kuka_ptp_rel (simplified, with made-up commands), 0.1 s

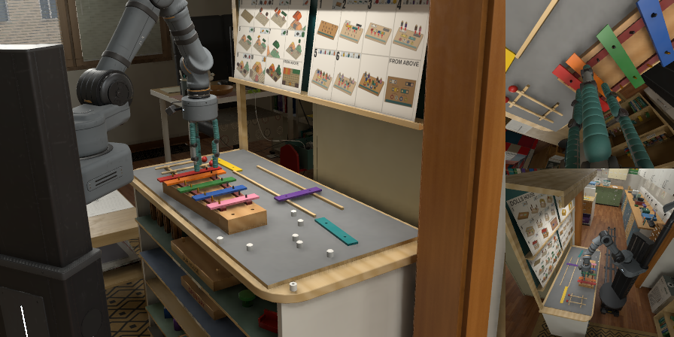R joints -13 27 31 124 -6 29 12, 512 -42 98, 1 1 -100, -57 -82 -1, 52. Torso joints 764. Base. Camera -839 -883 586, 85 43 -31, 44 -90 -4

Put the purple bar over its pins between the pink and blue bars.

PTP_REL {A1 2.39, A2 -0.04, A3 1.18, A4 -2.15, A5 -0.96, A6 1.10, A7 -2.06}
